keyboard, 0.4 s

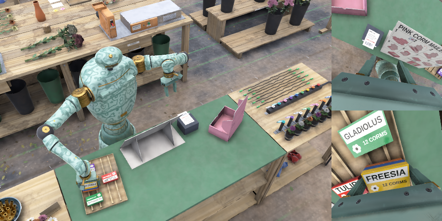R -480 1600 861, 0 100 0, -97 0 -23, 102. L 24 1290 1364, 11 97 -24, -73 -8 -68, 60. Base. Camera 1632, -1 73 68, 100 1 0

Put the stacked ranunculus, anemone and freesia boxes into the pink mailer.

R> f1 w1 x8
